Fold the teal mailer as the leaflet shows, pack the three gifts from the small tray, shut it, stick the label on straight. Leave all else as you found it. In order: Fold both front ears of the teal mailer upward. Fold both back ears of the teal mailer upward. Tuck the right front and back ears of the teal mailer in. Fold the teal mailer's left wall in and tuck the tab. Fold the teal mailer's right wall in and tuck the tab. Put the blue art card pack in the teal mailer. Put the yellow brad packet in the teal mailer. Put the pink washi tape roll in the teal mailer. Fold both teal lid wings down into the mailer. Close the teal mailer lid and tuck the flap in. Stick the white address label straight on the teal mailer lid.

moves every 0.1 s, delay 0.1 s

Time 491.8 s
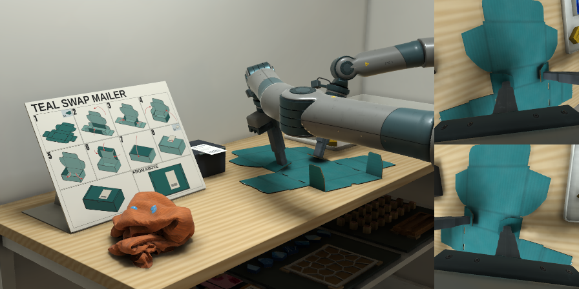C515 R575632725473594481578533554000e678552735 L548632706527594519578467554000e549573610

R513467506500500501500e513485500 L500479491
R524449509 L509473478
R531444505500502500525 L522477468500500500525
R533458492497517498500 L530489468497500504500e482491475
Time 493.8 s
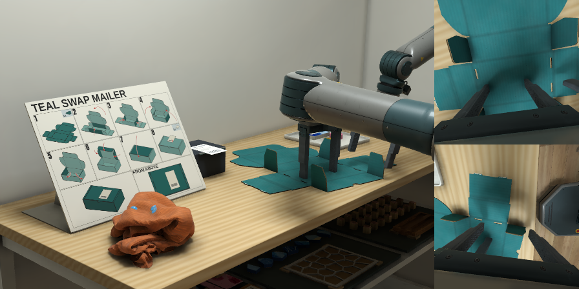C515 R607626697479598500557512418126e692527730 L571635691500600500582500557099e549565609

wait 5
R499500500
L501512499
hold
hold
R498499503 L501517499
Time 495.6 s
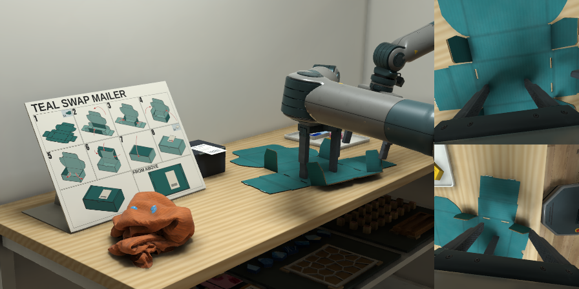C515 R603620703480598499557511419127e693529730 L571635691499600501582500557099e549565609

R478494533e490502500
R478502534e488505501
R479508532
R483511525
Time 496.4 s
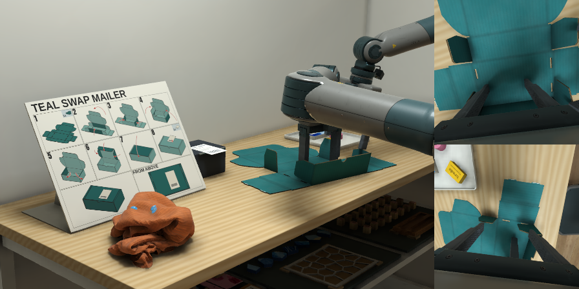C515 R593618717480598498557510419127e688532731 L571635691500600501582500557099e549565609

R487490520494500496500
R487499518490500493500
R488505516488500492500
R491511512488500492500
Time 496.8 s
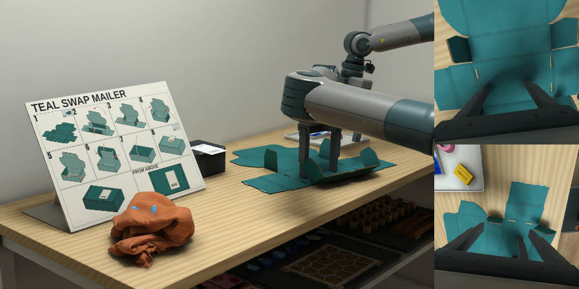C515 R589615723485598492558502418126e684534731 L571635691500600501582500557099e549565609

R493517508488500492500
R496524504490500493500
R498529502493500495500
R502524497e493511501
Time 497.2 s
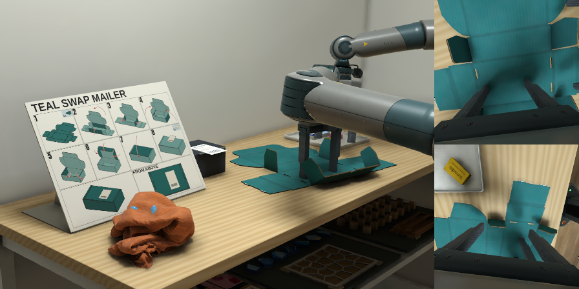C515 R587621726493598480557487419126e675541731 L571635691500600500582500557099e549565609

R505514492e501503501
R507500489
R508489488
R509483485
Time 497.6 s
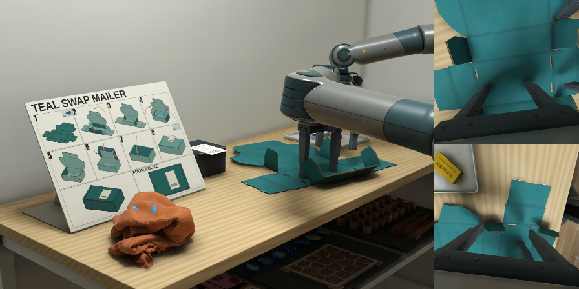C515 R588625724494597478557485419127e675543732 L571635691500600500582500557099e549565609

R512481481
R515483476
R518485473
R520490469
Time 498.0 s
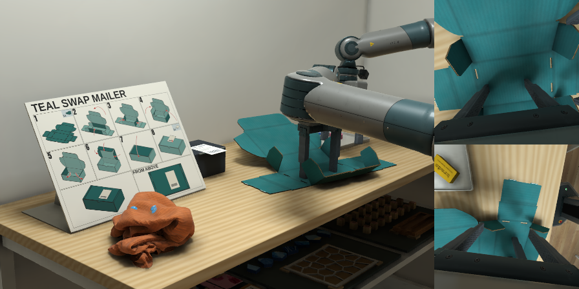C515 R591619719493598479557487419127e679539732 L571635691500600500582500557099e549565609

R521496467
R520503469e512493500
R518508472499500499500
R515511478501500500500
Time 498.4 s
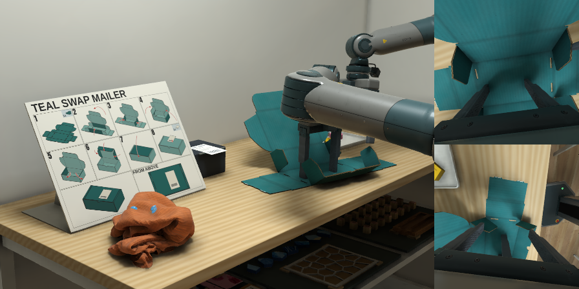C515 R597616710493598480557487419127e685536732 L571635691500600501582500557099e549565609

R512512484502500501500
R508510490
R505507495500500499500
hold
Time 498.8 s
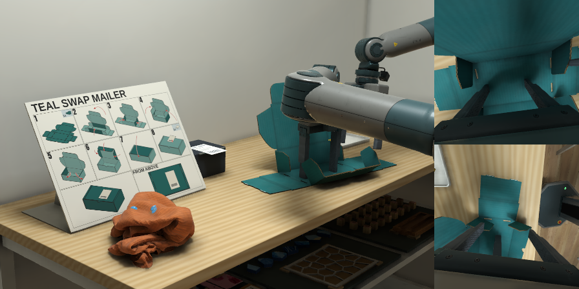C515 R601618706490598483557492419126e689533732 L571635691500600501582500557099e549565609

hold
hold
R504507498500500499500
R507510497502500501500
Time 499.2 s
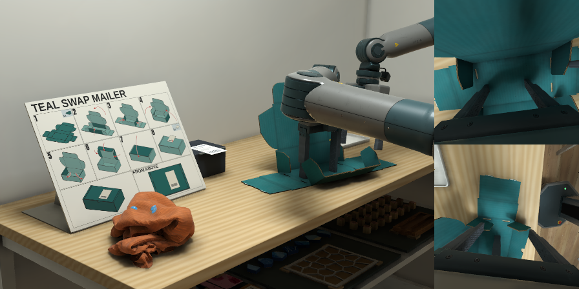C515 R601619705490598483557492418126e689533732 L571635691500600501582500557099e549565609

R508513496505500503500
R508514497506500503500
R505512499503500501500
R502509501499500498496
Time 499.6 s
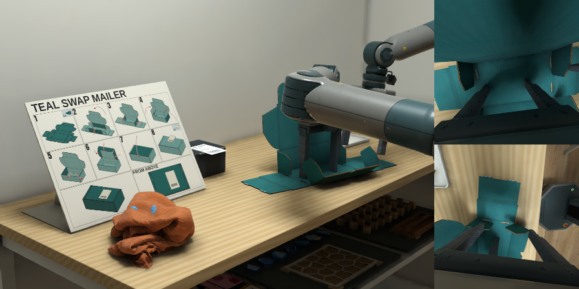C515 R603621704485598489558500418126e692532732 L571635691500600501582500557099e549565609

R500506503495501495500
R498505504493501494489
R497504506492501494500
R495504508493500494491
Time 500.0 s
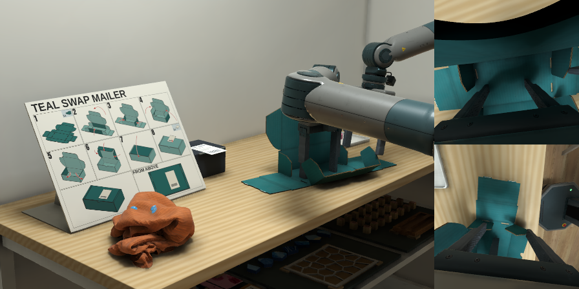C515 R603621705488598486558496418113e691533732 L571635691500600501582500557099e549565609

R494505510494500495500
R493506511495500495489
R493508511
R493508512500501499485
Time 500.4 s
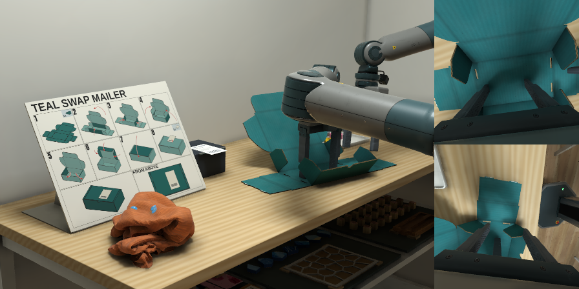C515 R602621707493598479558487419093e689536733 L571635691500600501582500557099e549565609

R493509511
R495510509504500501485 L501521499
R497510506504500501500 L501514499
R499509503503500501488 L501506499
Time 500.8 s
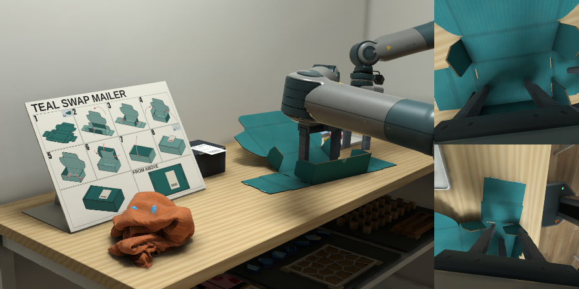C515 R599621710492597479557487419064e687538733 L571635691500600501582500557099e549565609

L501499499
R502506499502500500500 L501493499
L501492499
hold
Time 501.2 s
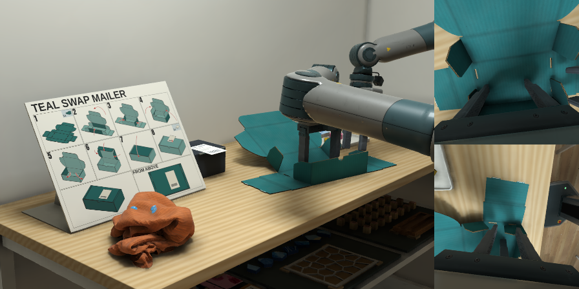C515 R599622711491598480557489419051e688538733 L571635691500600500582500557099e549565609

hold
hold
hold
hold
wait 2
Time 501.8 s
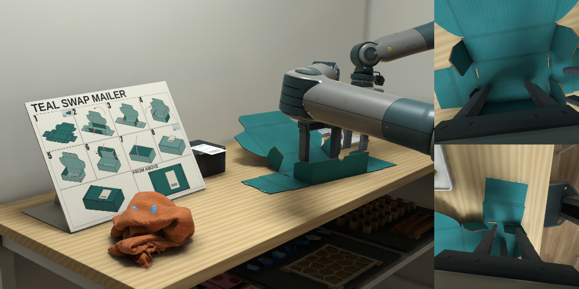C515 R599622711491598480557489418051e688537733 L571633691500600500582499557099e549564609

L499500498
L499501498
hold
hold
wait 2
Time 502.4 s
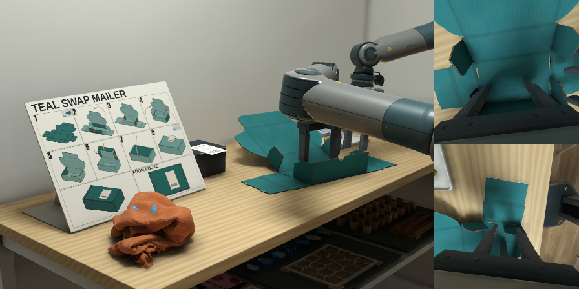C515 R599622711491598480557489419051e688537733 L571634691500600500582499557099e548564608

R502495498e496495497
R501484499e497489495
R498473502501500499500 L500503499
R492465507500500499504 L501507499
R484468516498500498500 L501512499
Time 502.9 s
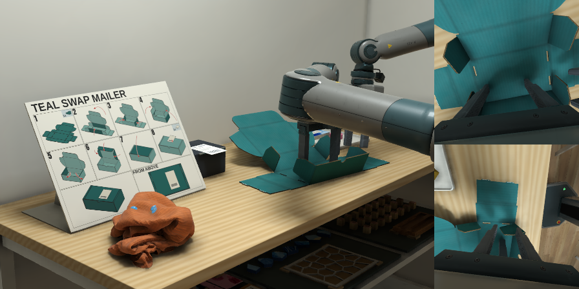C515 R599619711492598481557489419052e688535732 L571634691500600500582499557099e548564608

R478477525497500498540 L501515499
R475490529497500498540 L500516499
R476501527498500499540 L500520499
R483513520499500499500 L500521499
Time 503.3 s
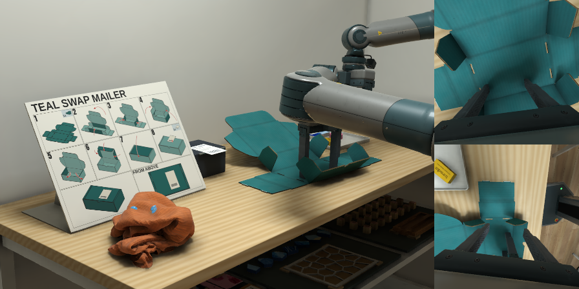C515 R594610717494597478557486419096e682534731 L571635691500600501582500557099e549565609

R490522512
R496524505
R500521499e497507502
R503517494
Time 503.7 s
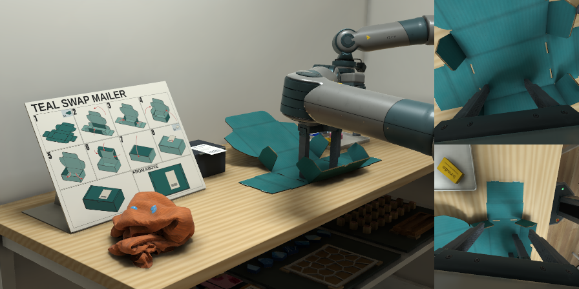C515 R589615722494597478557485419126e677538731 L571635691500600501582500557099e549565609

R506515491
R509512487
R511508484
R513506481
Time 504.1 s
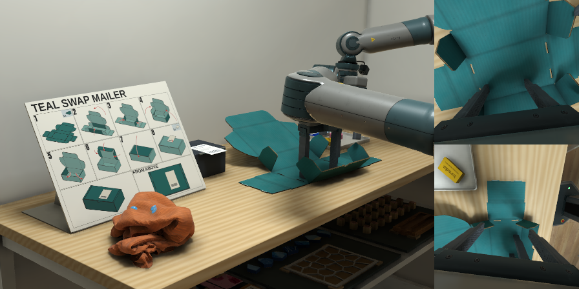C515 R590616721491598481557489418126e679537731 L571635691500600501582500557099e549565609

R514505480
R515505479
R515506480
R514507481
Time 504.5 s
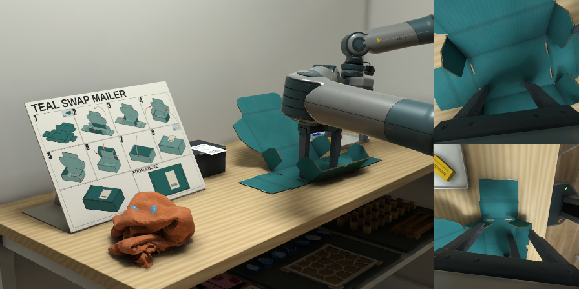C515 R594616715492598480557488419126e682536731 L571635691500600501582500557099e549565609

R513508482
R512508483498500498500
R510509484500500499500e505498500
R509509486501500500500e505496499
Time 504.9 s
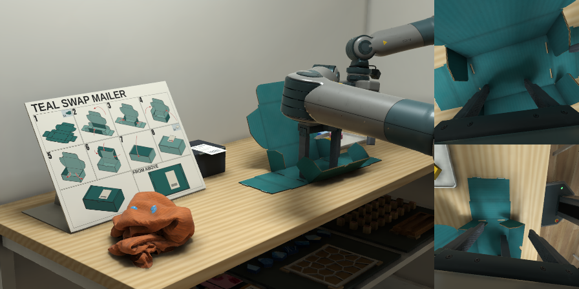C515 R598618710493597479557486419126e685536732 L571635691500600500582500557099e549565609

R508509487502500501500
hold
R503503495
hold
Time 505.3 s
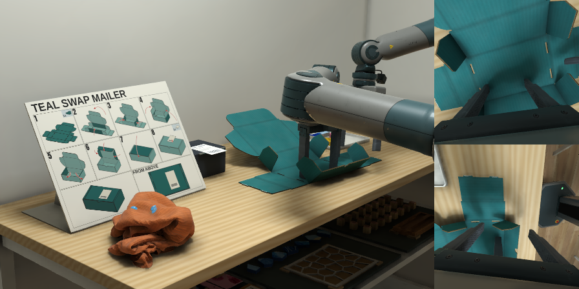C515 R601620706493598480557488419126e687535732 L571635691500600500582500557099e549565609

hold
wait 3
R499501501
R498502501
hold
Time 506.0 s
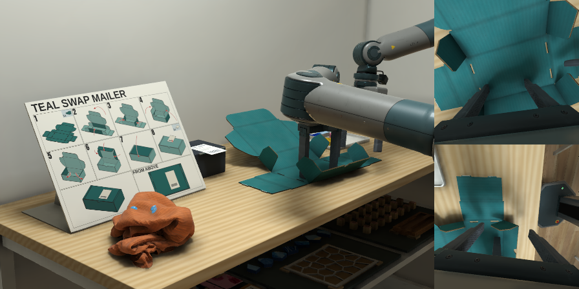C515 R601621705492598480557488419126e687535732 L571635691500600500582500557099e549565609

hold
hold
R499490500
R499479501500499500500
R495471507500493500500
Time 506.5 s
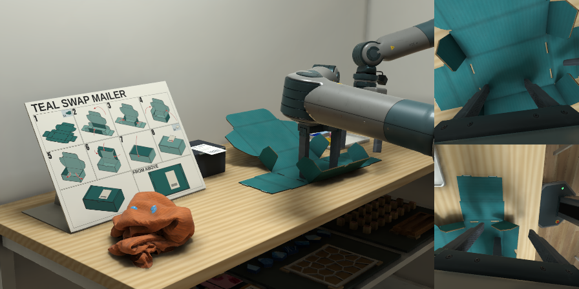C515 R601621705492598480557488419126e687535732 L571635691500600500582500557099e549565609

R489471515499487499500
R478478528498487498500
R467485540e463507494
R460492547498497498500
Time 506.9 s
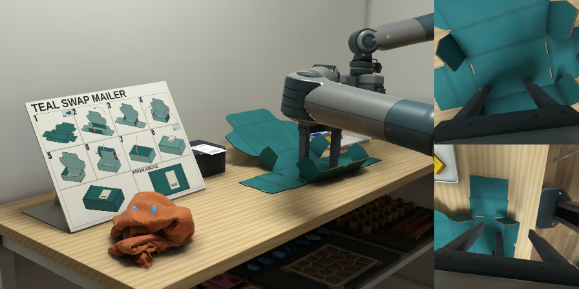C515 R598612709495598479565487425126e685533731 L571635691500600500582500557099e549565609

R458497549
R464505542499500499500
R472513532
R482520520
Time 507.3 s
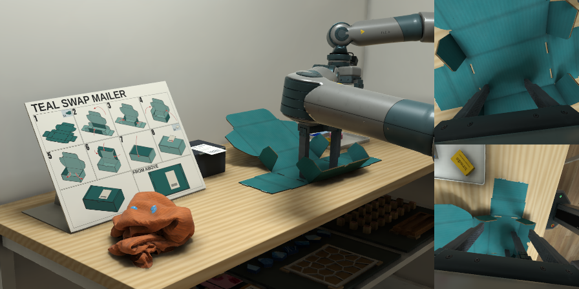C515 R586610723497597477566484427126e671538728 L571635691500600500582500557099e549565609

R490522511
R497521503
R501517498
R504512495
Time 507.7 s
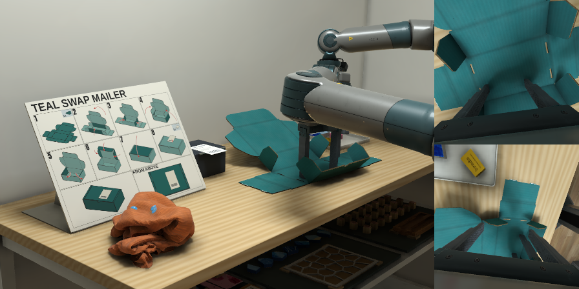C515 R581616728498597476567484427126e666543728 L571635691500600500582500557099e549565609

R505507494
R507502492
R509497489e510492501
R512496487
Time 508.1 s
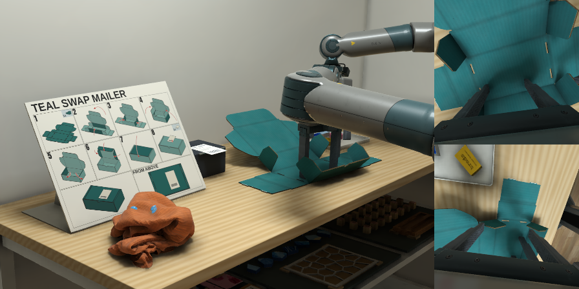C515 R583619726497597477567485427126e668543729 L571635691500600500582500557099e549565609

R513496485
R513499484
R514501484
R514504483
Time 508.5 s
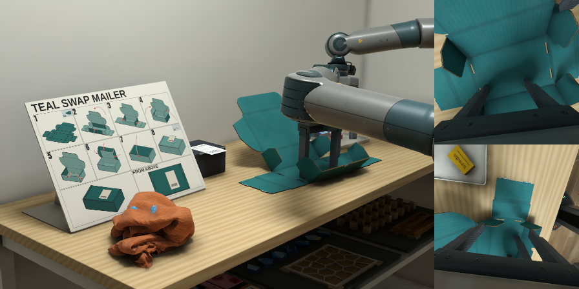C515 R586617722497597478567486427126e672540730 L571635691500600500582500557099e549565609

R514507484499500499500
R513509485499500499500
R512512486500500500500
R510514488501500500500
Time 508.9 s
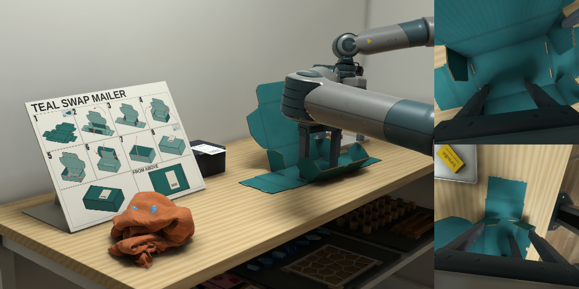C515 R591617718496598479567487427126e677538731 L571635691500600501582500557099e549565609

R509515489501500501500
R507513493501500500500
hold
hold
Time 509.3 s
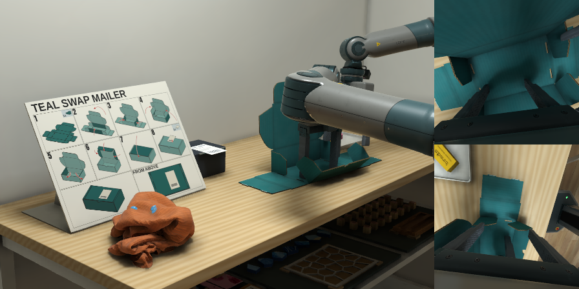C515 R593619714493598482567491426126e681538732 L571635691500600501582500557099e549565609

hold
hold
R501509501500500499500
R501511501502500501500
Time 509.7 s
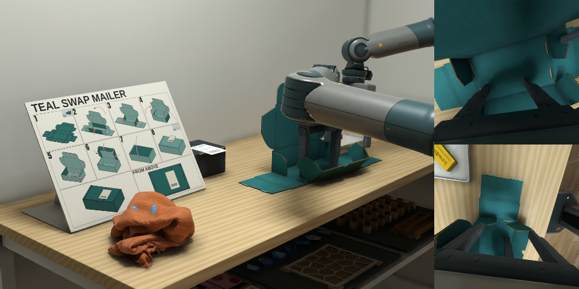C515 R594619714492598483567492426126e682538732 L571635691500600501582500557099e549565609

R500511502e501500500
R499510503
R498508504497500497500
R497508504496501496493
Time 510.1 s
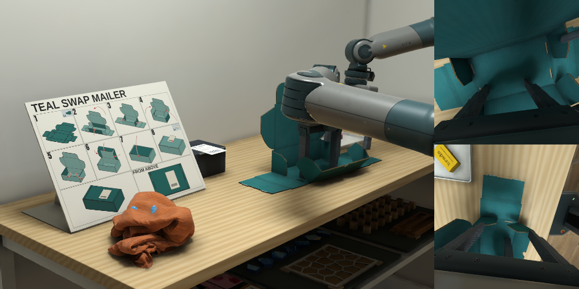C515 R594620714489598486568497426125e683537732 L571635691500600501582500557099e549565609

R497508504
R497510504496501496488
R496510505
R496510506499500498493
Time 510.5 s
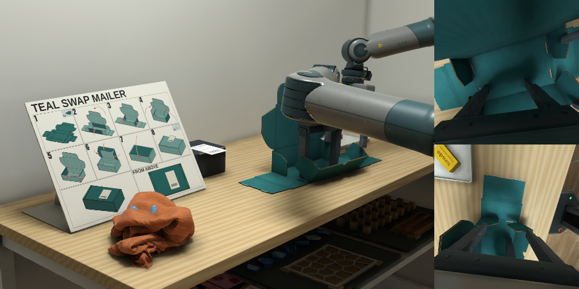C515 R593620715491598483567494426111e682537732 L571635691500600501582500557099e549565609

R496511506
R496512506500500499493
R496513506500500500500
R496513505501500501493
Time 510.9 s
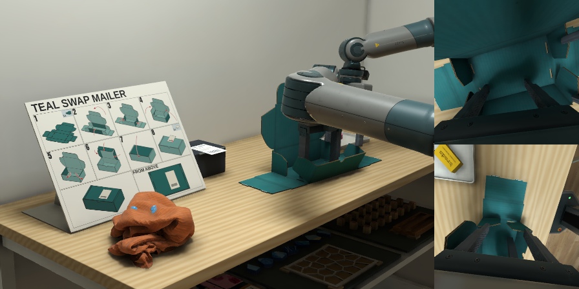C515 R592620717492598483567493426097e680538731 L571635691500600501582500557099e549565609

R496514506502500501500
R496515505504500502494
R496516505504500502500
R497516503504500502494 L500520499
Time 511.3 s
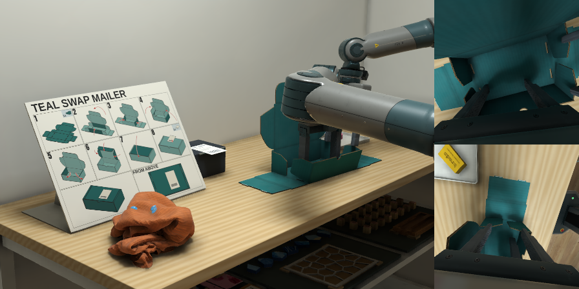C515 R590620718490598485567496426084e680538732 L571635691500600501582500557099e549565609

L500514499
R500515501502500501496 L500507499
L500501499
L500495499
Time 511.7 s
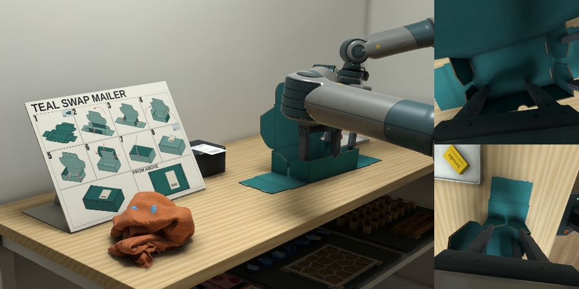C515 R590620719487598487567499426072e681538732 L571635691500600500582500557099e549565609

L500494499
hold
R502514499
hold
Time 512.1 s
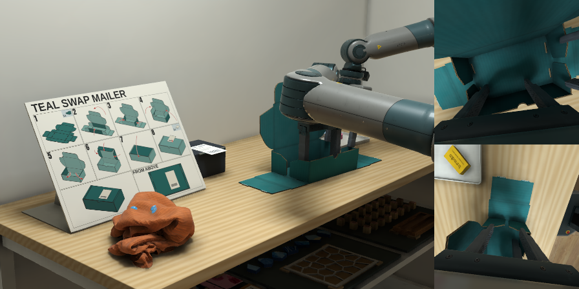C515 R589620719486598488567500426072e682537732 L571634691500600500582500557099e549565609

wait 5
L500501500
hold
hold
R502514499500499498497 L489497506500500500471
L479491510500500500460
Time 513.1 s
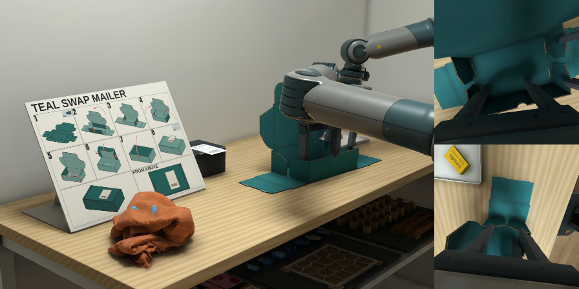C515 R589621719486598488567500426071e682537732 L571634691500600500582499557099e549564609

L471477504500500500460
L469463493500500500460
L466454482500500500460
R501513499500500499500 L461453474500500500478
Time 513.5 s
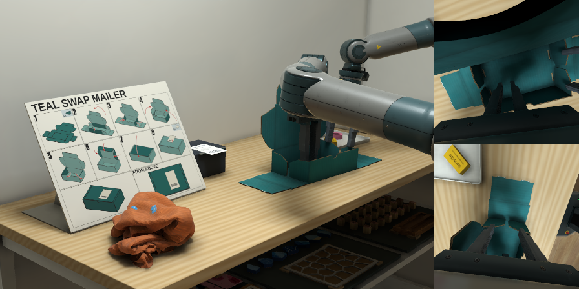C515 R590621719487598488567500426069e682537732 L563627691500600500582500557011e549562608

L453466466
L446481460500499500500
L442497455500496500500
L441506453500493500500
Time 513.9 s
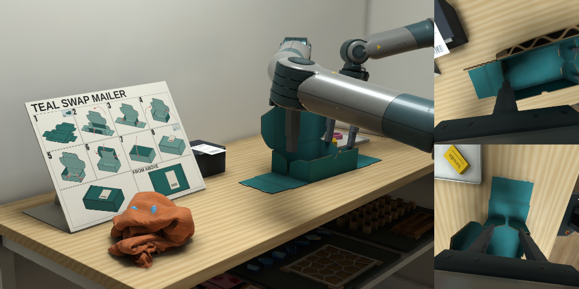C515 R590621719487598488567500426069e682537732 L549616681500600501582499557000e543556598

L442513451500490500500e474506453
L445518452499490500500
L452526458499492500500
L461533466
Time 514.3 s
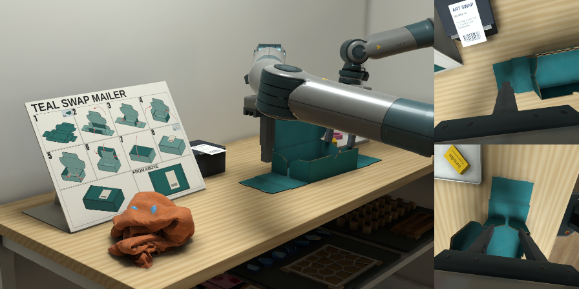C515 R590621719487598488567500426068e682537732 L531620666500600501576499565000e534558582

L474538477
L484538486
L493532493
L498525498
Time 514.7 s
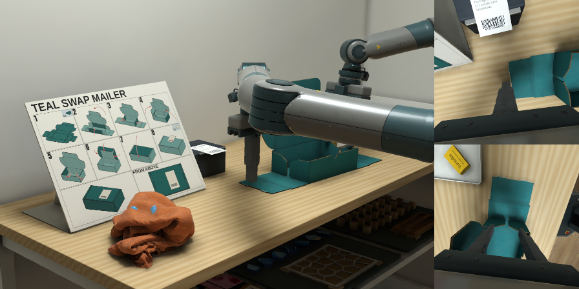C515 R590621719487598488567500426068e682537732 L523631658501600500574499567000e530563574

L502515502
L505508505
L507503506
L508500507501500500500
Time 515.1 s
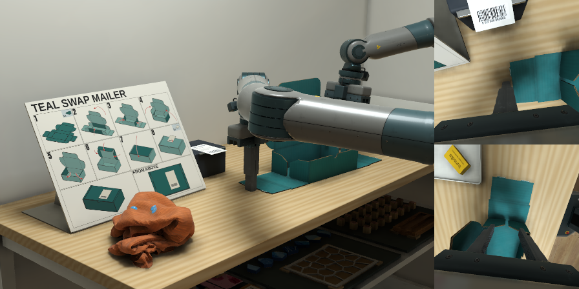C515 R590621719487598488567500426068e682537732 L523636658500600500574500567000e530567574

L508496506503500497500
L507490506506500494500
L507483506509500490500
L509479507511500487500
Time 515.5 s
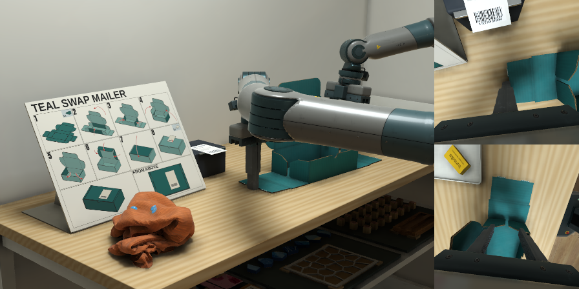C515 R589621719487598488567500426068e681537732 L524635659503600503574496567000e530567574

L512480510513500486500
L515483513513501485500
L518488516512501486500
L522492519511501487500
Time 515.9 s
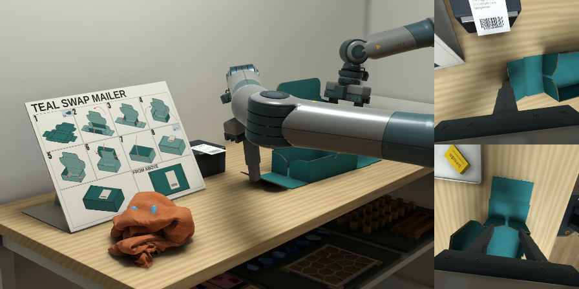C515 R589621719487598488567500426068e681537731 L526629661516598515572478566000e528568568

L527489524
L531482527
L534472529498500502500
L535464530494500508500
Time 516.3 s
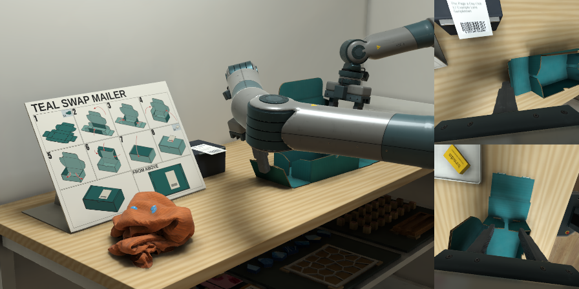C515 R589621719487598488567500426069e682537732 L533624668525594522570467563000e528570569

L536465530489500513500e525459554
L536472530487500515520e531460560
L532481527486500516500e535463560
L528491524486500516540
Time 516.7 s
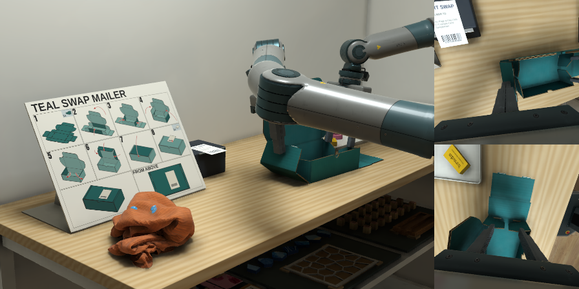C515 R589621719487598488567500426069e682537732 L544614677513599512573483566015e534560583

R502513500 L524505521490500512530
L522517519494500508524
L517530514
L512536510499500501490
